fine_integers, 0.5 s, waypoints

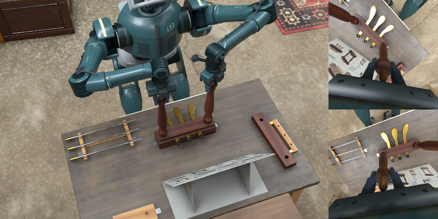R 386 -67 320, 0 0 -100, 6 100 0, 37. L 384 153 320, 0 0 -100, -48 88 0, 37. Base. Camera 1405 -355 1750, -56 16 -82, 31 95 -2
38564,-6746,32024,-982,-31390,-12,3719,38436,15272,31973,-7764,30428,-25,3711,0,0,0

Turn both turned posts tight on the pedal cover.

38567,-6743,32014,-18639,-25286,-13,0,38439,15235,31956,10651,29549,-26,0,-2,0,1
